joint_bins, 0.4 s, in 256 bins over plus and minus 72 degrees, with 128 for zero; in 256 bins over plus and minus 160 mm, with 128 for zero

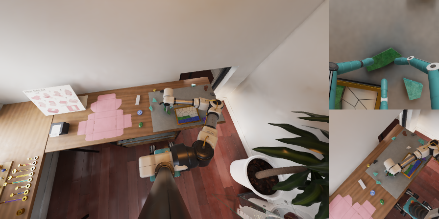R joints 67 42 -87 115 70 -87 93, 497 -126 911, -2 0 -100, 94 -34 -2, 50, tips 0 -32 199, 27 16 200, -27 16 199. Torso joints 468. Base. Camera 37 -18 1969, 40 -6 -92, -17 -99 0

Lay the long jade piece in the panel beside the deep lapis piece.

127 126 128 127 127 128 128 74 128 128 128 128 128 128 128 128 128 128 128 128 128
